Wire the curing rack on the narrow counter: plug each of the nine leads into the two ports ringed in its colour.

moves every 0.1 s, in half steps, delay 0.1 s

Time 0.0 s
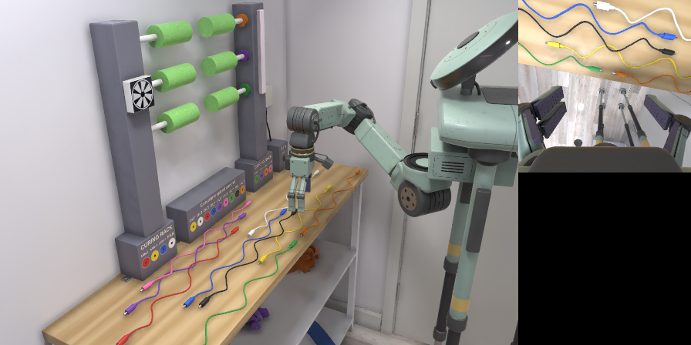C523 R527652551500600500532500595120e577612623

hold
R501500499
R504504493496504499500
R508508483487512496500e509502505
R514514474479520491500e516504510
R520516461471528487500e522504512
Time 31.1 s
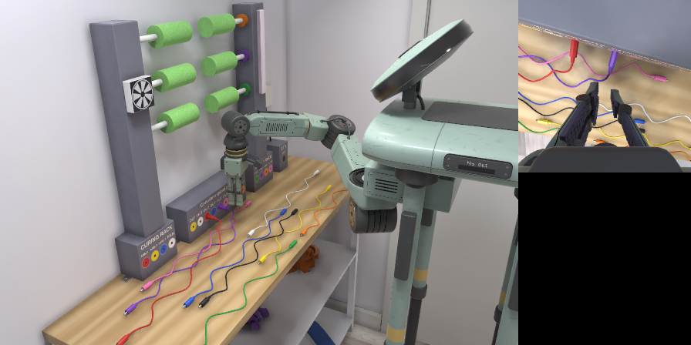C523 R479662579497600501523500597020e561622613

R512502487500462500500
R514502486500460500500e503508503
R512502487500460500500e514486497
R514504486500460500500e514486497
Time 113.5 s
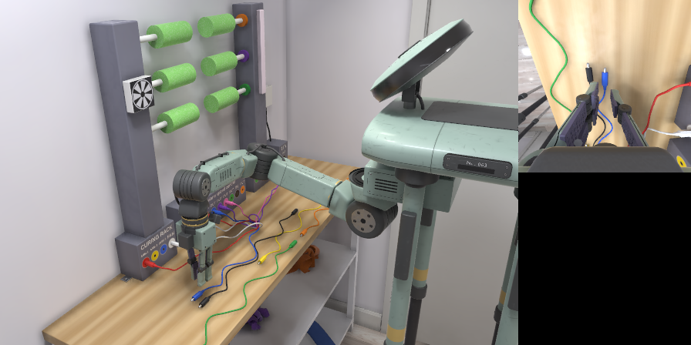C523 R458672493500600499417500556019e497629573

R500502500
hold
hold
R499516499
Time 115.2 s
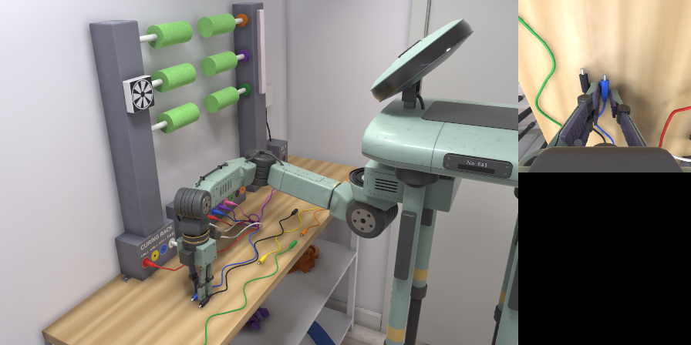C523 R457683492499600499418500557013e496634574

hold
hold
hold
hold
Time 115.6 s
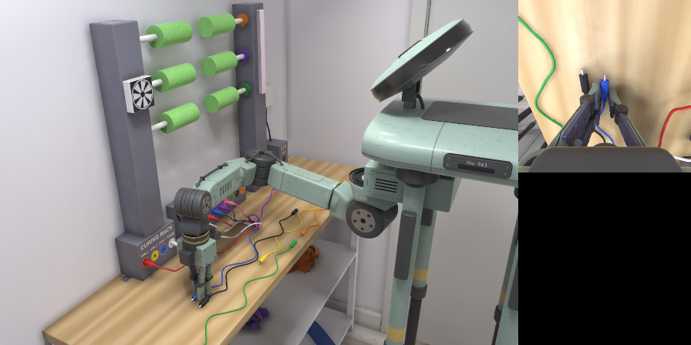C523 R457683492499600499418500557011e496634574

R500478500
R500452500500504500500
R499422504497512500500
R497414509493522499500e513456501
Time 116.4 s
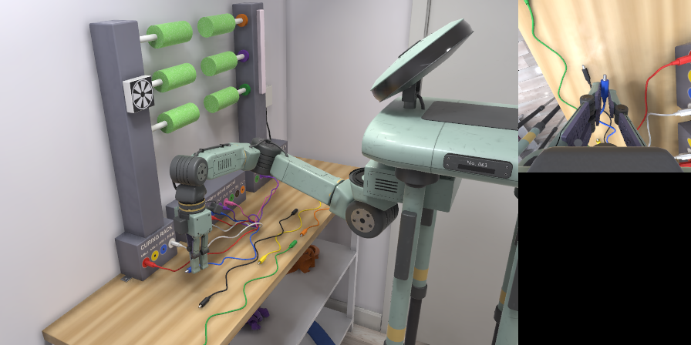C523 R456664496500600492434506575011e499626576

R488500533490540499500
R488502533491540497500e525502532
R489502531489540497500e525504532
R489500531489540497500e526506533
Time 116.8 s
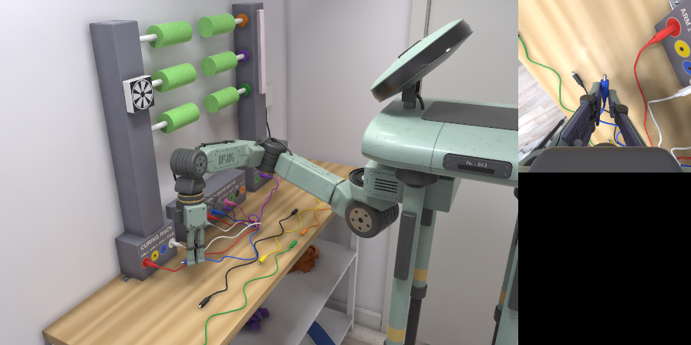C523 R453664503498599486458512590011e504627582

R488500530490540499500e523504528
R487502531491540497500e526502528
R487502531489538497500
R488500533489540497500
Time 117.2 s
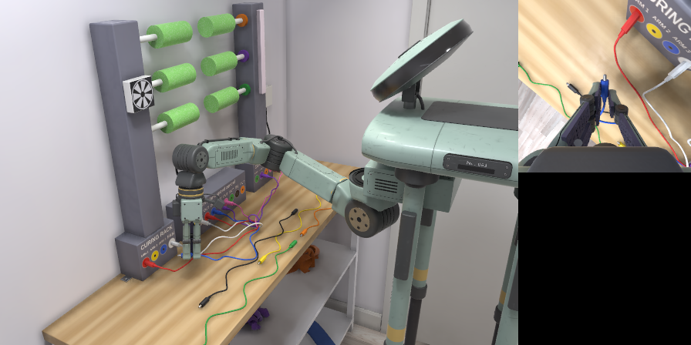C523 R451664509494598479485520597011e509628588

R489500531489540497500
R489500531490540499500
R488500533490540499500
R487502531490538499500
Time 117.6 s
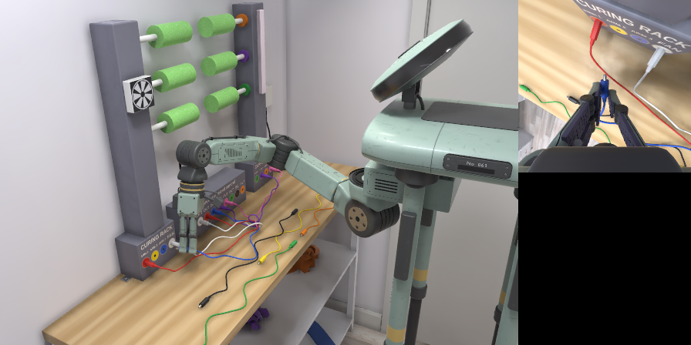C523 R449664515489596474513527595011e514630594

R480508530489540497500e523502519
R472518529489538497500
R464530524491532497500
R461538515496522499500
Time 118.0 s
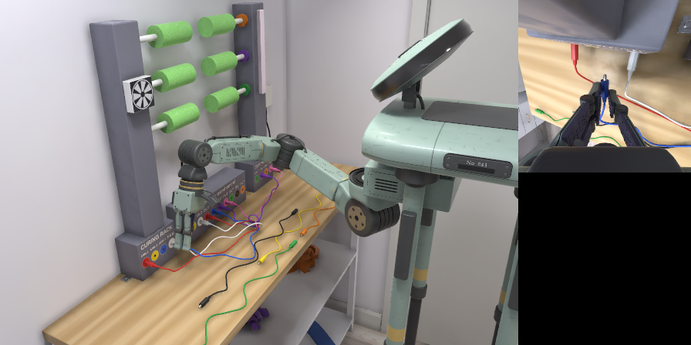C523 R444666521483594470538534586011e519631598

R469530506497512500500
R480518503
R492508503
hold
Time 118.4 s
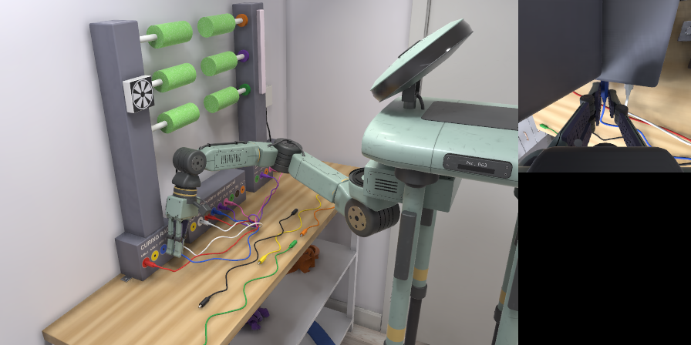C523 R438672523481594470545535582011e518635598

hold
hold
R499500501
R494500503
R490500504
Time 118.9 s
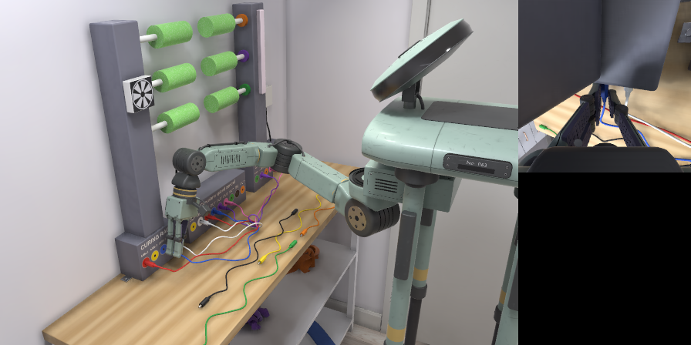C523 R438672523481594470545535582011e517635598

R490500504
R492500506
R492500506501502501500
R492500506
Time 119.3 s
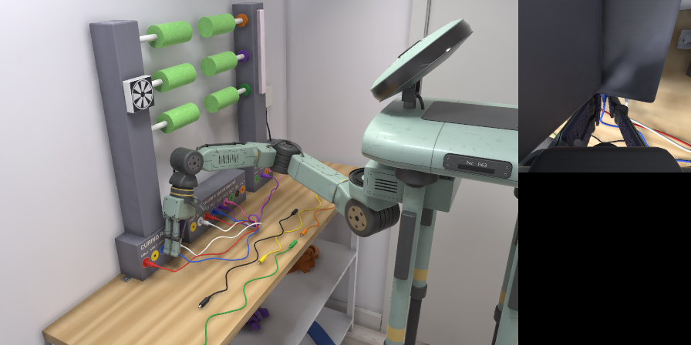C523 R436672524481594470545535582011e517635597

R489500506
R487500507503502503500
R486500509502502504500
R485500510
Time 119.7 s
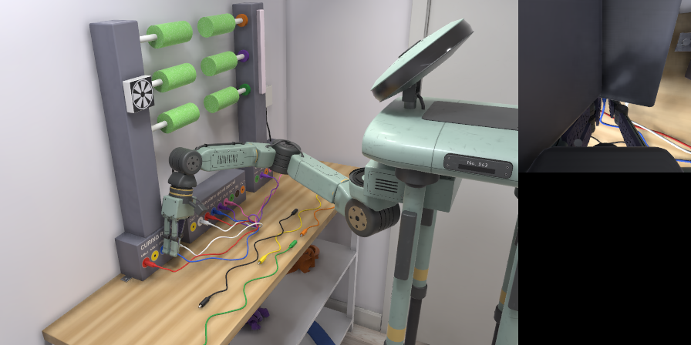C523 R436672524481594471545534582011e516635597

R482500510502502504500
R480500512
Re503490500
hold
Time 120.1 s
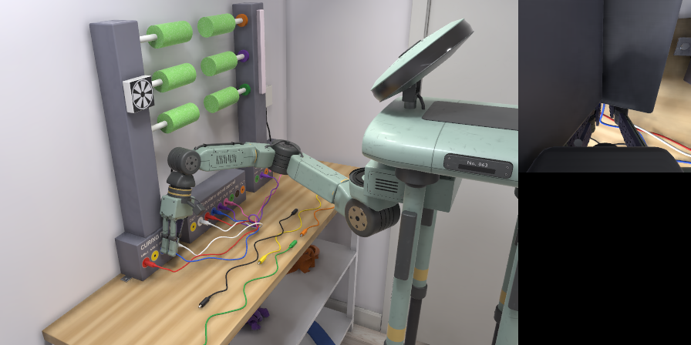C523 R434672525481594471545534583011e516635597

R493500504500502503500
R497500503
R501500501500500500500
R503500500499500499500
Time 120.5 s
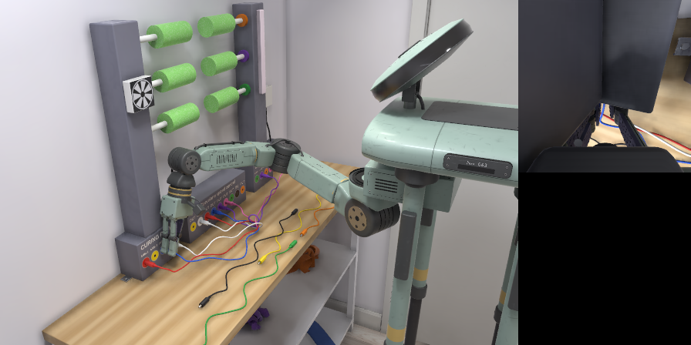C523 R434672525480594471545535582011e516634597

hold
R503500500
hold
hold
R500500500500500500500
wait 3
R500500500500500500510
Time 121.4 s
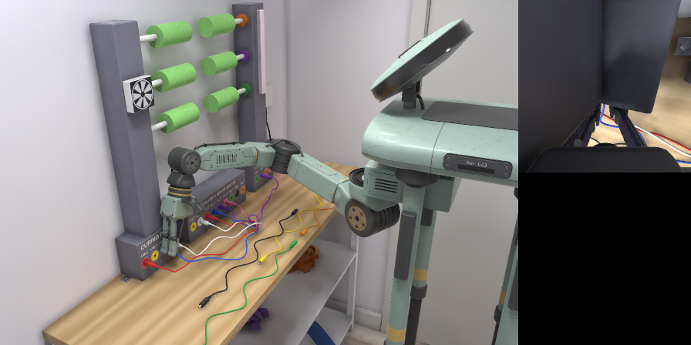C523 R434672525481594470545535582011e516635597

R500500500500500500508
hold
hold
R506496500
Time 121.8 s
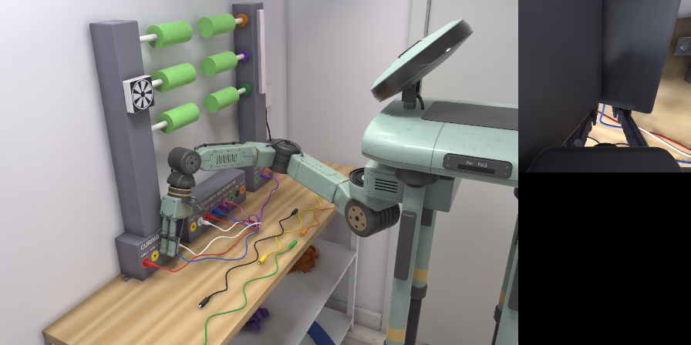C523 R434672525481594470545535582019e516635597

R520484497
R534470494501496499500
R545462488503486500500
R546462481507476501500
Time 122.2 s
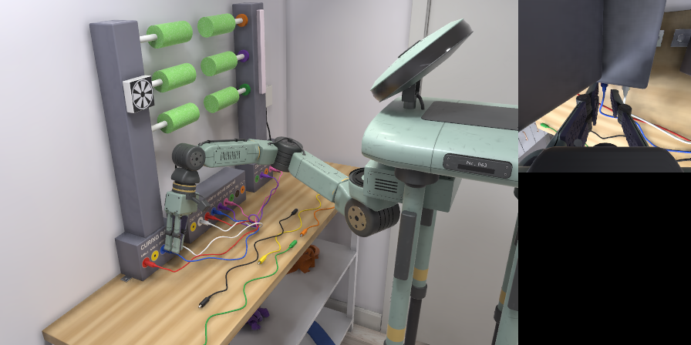C523 R439668524482594471543535583019e518633598

R538476475509468503500
R528488468510464501500e484488485
R520500467508462500500e480490481
R519502463510462501500
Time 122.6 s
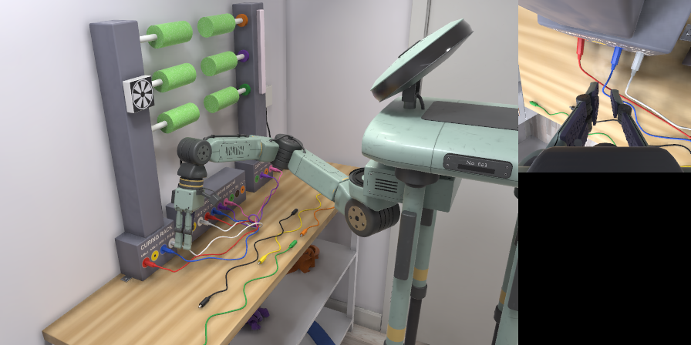C523 R446664519486595473523530593019e517631597

R518502464510462501500
R518500464509462503500
R518500467509462503500
R518502464510464501500
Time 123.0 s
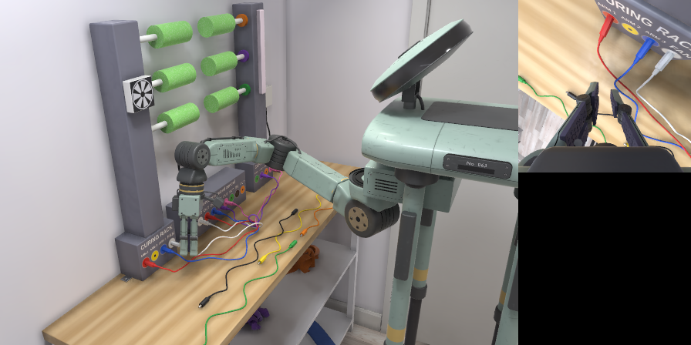C523 R450664512492597476496524597019e512630592

R518502464510464501500
R519502463510462501500e478488474
R519500466509462503500
R519500466509462503500
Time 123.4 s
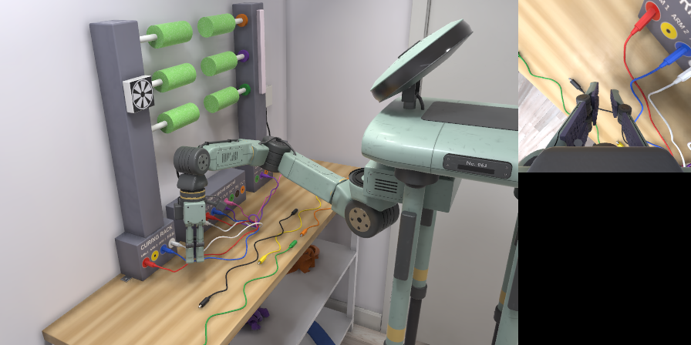C523 R454664504497598482470517594019e507629587

R516502466509464503500
R518502464510462501500
R518502464510462501500
R518502464511462503500
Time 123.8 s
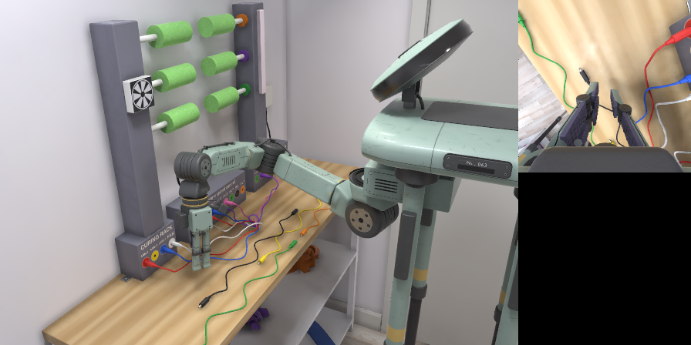C523 R458664497499599487446510583019e503628581

R516502466510464504500e481488468
R518502467509464503500e484490471
R515510470509462503500e482496469
R512520473510464501500e482504472
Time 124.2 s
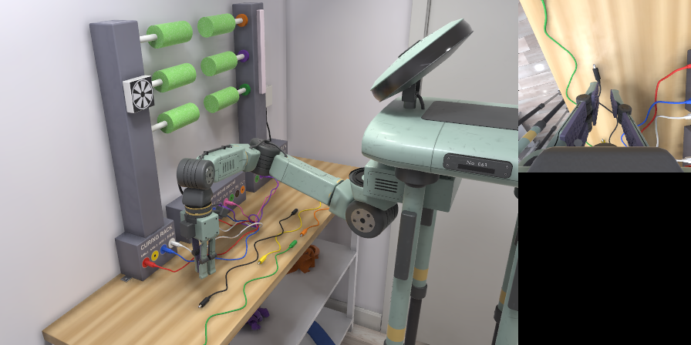C523 R461665490500600494426504567019e499626574

R508530480507472501500e485510481
R505534489504482501500e490514490
R503528497501492501500
R501516499
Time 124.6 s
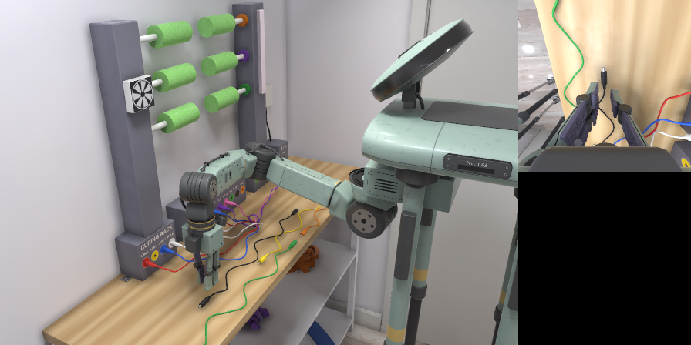C523 R462671487499600499415500553019e495627570

hold
hold
hold
R499516499500496500500
R497534497500492500500
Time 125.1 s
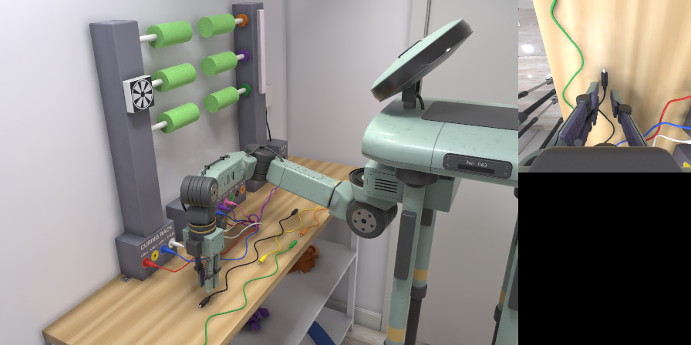C523 R463672487499600499415500553019e495629570

R497544497
R499540499
R499530499
R500520500
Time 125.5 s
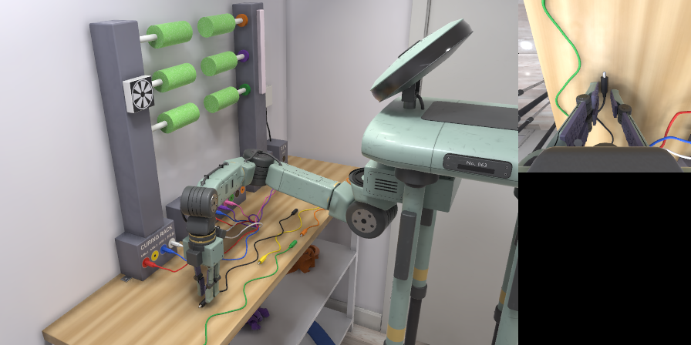C523 R462680486499600499413500550019e494633571

R500510500
R500506500
hold
hold
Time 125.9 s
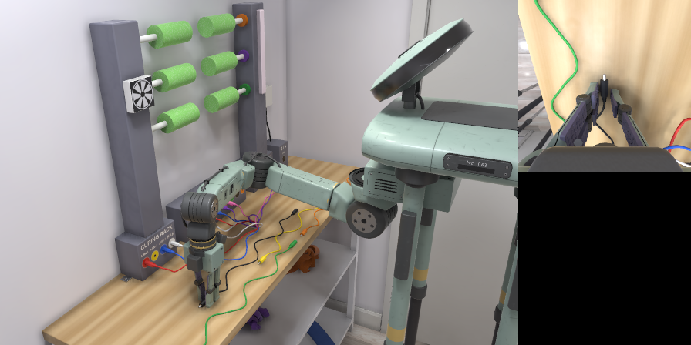C523 R462682486499600499413500550019e494635571

R500502500500500500481
hold
hold
hold
hold
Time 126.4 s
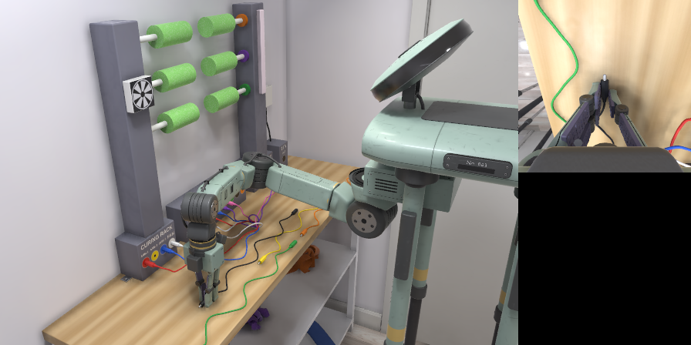C523 R462683486499600499413500550012e494635571

hold
hold
hold
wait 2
R500478500e503482497
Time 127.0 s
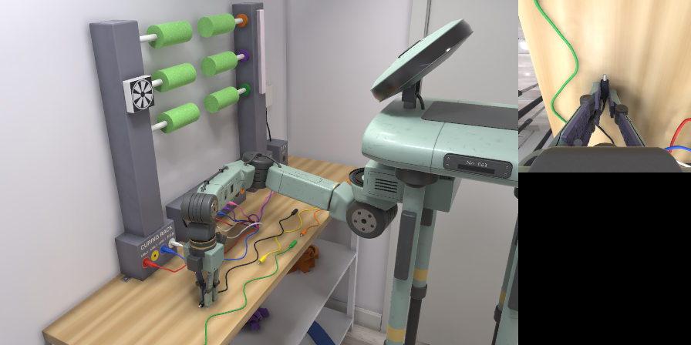C523 R462683486499600499413500550011e494635571

R500452503500502500500e506468497
R503424514500512500500e513456504
R509412531500522500500e522454515
R516428559500532500500e538462542
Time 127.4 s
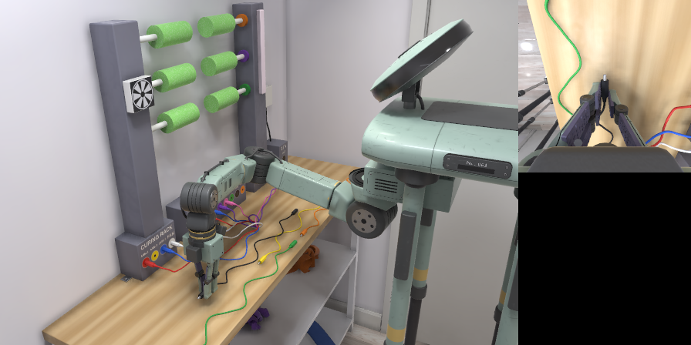C523 R462674487499600499415500552011e495629571

R522454584500536500500e551480565
R527478605501540499500e564490581
R528494610500538497500e571498582
R530500614500540497500
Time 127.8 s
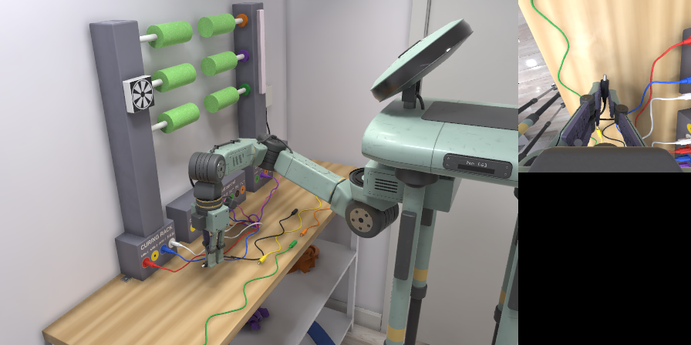C523 R466663503498600499430499571011e505624583

R530500614501538499500e585500576
R531500612501538499500e601478568
R530500614501540499500e608474561
R528500612500540500500e603488554
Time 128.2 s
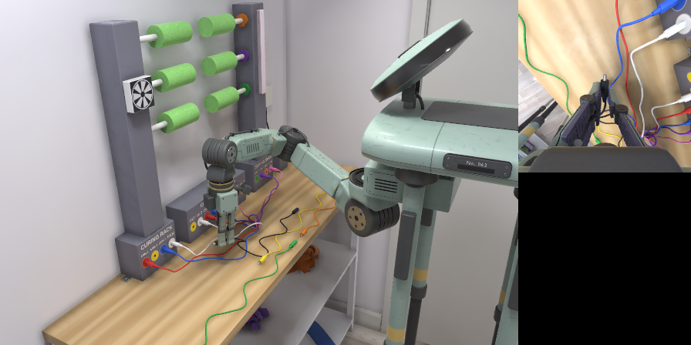C523 R472663526498600499452500588011e523623599

R528500612500540500500e597506549
R528500612501538499500e592510540
R530500611501538499500e590512533
R530500611503538500500e588510526
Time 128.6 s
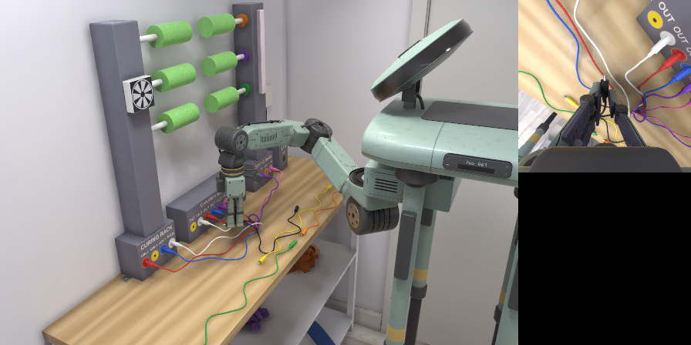C523 R478663549498600499478501598011e544623609

R530500611503538500500e587504519
R528500612501538499500e595478508
R528500612500540500500e591474501
R530498611500540500500e578488500
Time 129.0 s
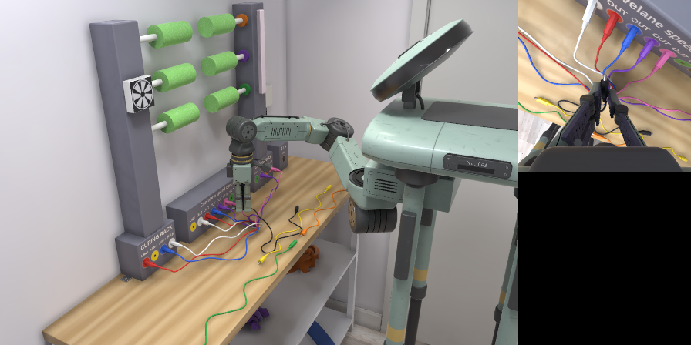C523 R484663572499600500505500600011e563623613

R527500608500538500500e562504501
R518510603501538499500e545508502
R507520595503536500500e528510502
R493532574503530500500e507512504
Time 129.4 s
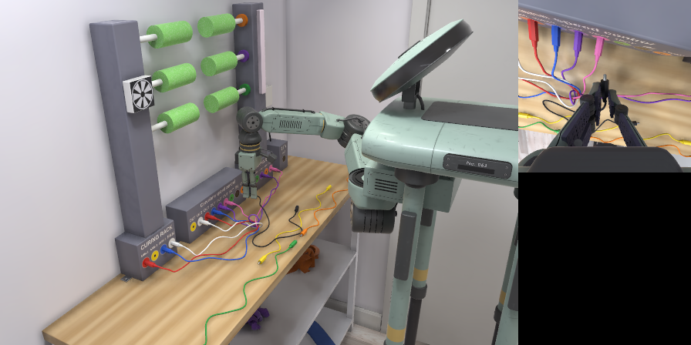C523 R489664594499600500533501594011e576623613

R483538556503522500500e493514504
R481532532
R485520513
R492508503
